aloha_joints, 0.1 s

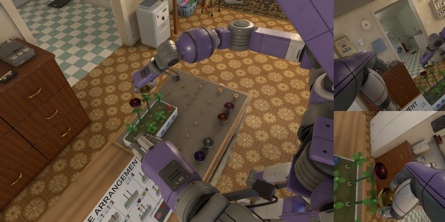R joints 101 17 -81 74 56 -62 7, 641 3 253, 25 -26 -93, 68 73 -2, 24, tips 15 19 125, 15 73 125, 7 44 71, -10 40 64. L joints 104 116 -52 124 125 -52 -6, 343 350 501, 40 -27 -88, -83 29 -47, 96, tips 15 12 123, 21 -106 124, 4 -106 125, -13 -107 122. Torso joints 486. Base. Camera 223 503 909, 33 -52 -78, -88 -46 -7
[1.808, 2.019, -0.900, 2.167, 2.184, -0.903, -0.103, 1.00, 0.015, 0.012, 0.123, 0.021, -0.106, 0.124, 0.004, -0.106, 0.125, -0.013, -0.107, 0.122, 1.770, 0.293, -1.413, 1.296, 0.974, -1.087, 0.128, 0.25, 0.015, 0.019, 0.125, 0.015, 0.073, 0.125, 0.007, 0.044, 0.071, -0.010, 0.040, 0.064, 0.486, 0.000, 0.000, 0.000]

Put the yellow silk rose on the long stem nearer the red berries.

[1.808, 2.019, -0.900, 2.167, 2.184, -0.903, -0.104, 1.00, 0.015, 0.012, 0.123, 0.021, -0.106, 0.124, 0.004, -0.106, 0.125, -0.013, -0.107, 0.122, 1.765, 0.289, -1.415, 1.287, 0.975, -1.086, 0.123, 0.23, 0.015, 0.021, 0.124, 0.015, 0.071, 0.125, 0.007, 0.044, 0.071, -0.010, 0.040, 0.064, 0.486, 0.000, 0.000, 0.000]
